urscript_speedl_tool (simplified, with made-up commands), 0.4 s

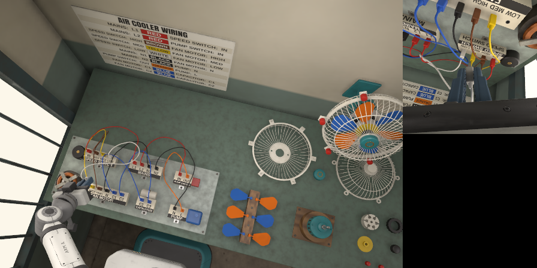R -401 1101 134, 16 77 61, -97 25 -6, 11. Base. Camera 1255, 0 96 27, 100 0 0

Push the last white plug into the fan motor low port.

speedl(in_tool([0.064, 0.125, -0.031, -0.15, 0.13, 0.61]), a=5)
rq_move(255)
set_base([0.000, 0.000, 0.000])
